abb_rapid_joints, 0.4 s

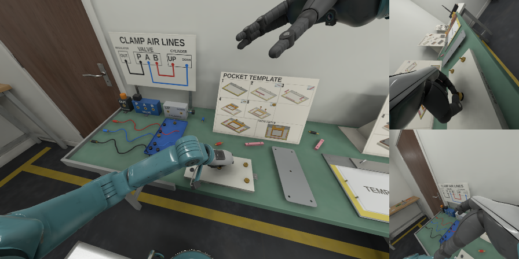R joints 93 32 -36 105 -85 78 -106, 442 -29 446, -31 77 -55, 93 36 -3, 96, tips 15 -12 123, 21 106 124, 4 106 125. L joints 42 18 -53 115 28 -72 -8, 458 -20 27, 34 1 -94, -36 93 -12, 0, tips 18 -36 106, 20 -52 108, 7 -44 66. Torso joints 281. Base. Head 13 43. Camera 159 18 491, 71 16 -69, 22 -98 0
T_ROB_R: MoveAbsJ [93.0,32.2,-36.3,105.2,-84.8,77.6,-105.9], vmax, fine, tool0;
T_ROB_R: g_MoveTo 96.0;
T_ROB_R: Set_thumb [15.0,-12.0,123.1];
T_ROB_R: Set_index [21.2,105.6,124.3];
T_ROB_R: Set_middle [4.0,106.3,125.3];
T_ROB_L: MoveAbsJ [42.1,17.6,-53.1,115.4,27.8,-72.3,-8.2], vmax, fine, tool0;
T_ROB_L: g_MoveTo 0.0;
T_ROB_L: Set_thumb [17.8,-36.4,105.8];
T_ROB_L: Set_index [19.6,-52.0,107.7];
T_ROB_L: Set_middle [6.8,-44.3,66.4];
Set_torso [280.9];
Set_base [0.0,0.0,0.0];
Set_head [12.6,43.4];

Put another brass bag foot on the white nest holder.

T_ROB_L: MoveAbsJ [41.5,17.7,-53.4,114.8,27.4,-71.2,-8.5], vmax, fine, tool0;
T_ROB_L: Set_thumb [18.3,-38.5,104.7];
T_ROB_L: Set_index [20.2,-49.2,105.9];
T_ROB_L: Set_middle [6.8,-44.3,66.3];
Set_base [0.0,-0.1,0.0];
